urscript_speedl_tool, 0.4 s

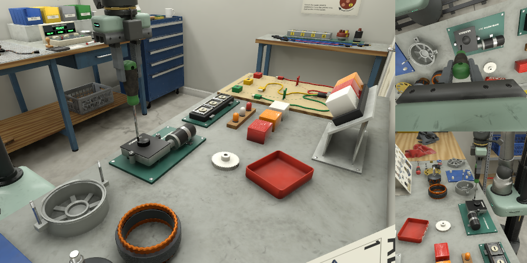R -153 169 574, 0 100 0, 67 0 74, 31. Base. Camera 415, 0 48 88, 100 0 0

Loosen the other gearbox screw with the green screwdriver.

speedl(in_tool([-0.008, -0.038, 0.004, 0.00, 0.00, 2.08]), a=5)
rq_move(205)
set_base([0.000, 0.000, 0.000])
